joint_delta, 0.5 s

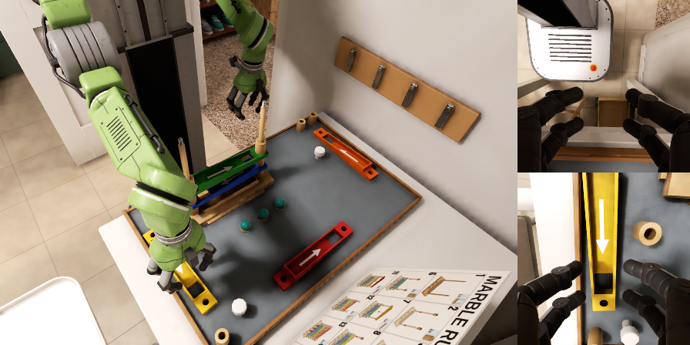R joints 4 -9 40 55 33 -104 -66, 474 -226 829, 0 0 -100, -7 100 0, 41, tips 18 -29 147, 18 29 147, -18 29 147, -18 -29 147. L joints -8 -57 21 112 30 -97 -53, 134 186 817, -9 -1 -100, 0 100 -1, 44, tips 18 30 147, 18 -30 147, -18 -30 147, -18 30 146. Torso joints 841. Base. Camera 751 -304 1446, -48 44 -76, 62 78 6

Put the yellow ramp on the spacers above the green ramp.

R501550428450457597456499t500500500i500500500m500500500r500500500 L499501500499501499501499t500500500i500500500m500500500r500500500 B500500500
